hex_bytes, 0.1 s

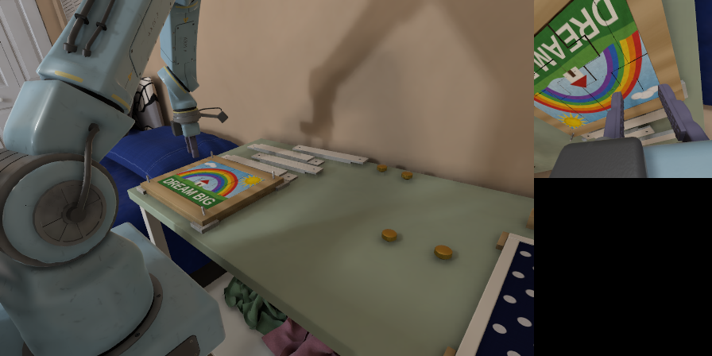R -223 260 761, 0 100 0, -46 0 89, 41. Base. Camera 341, -4 42 91, 100 10 0

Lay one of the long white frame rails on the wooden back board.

7137F07F87FF7FC9FC6D6800800800
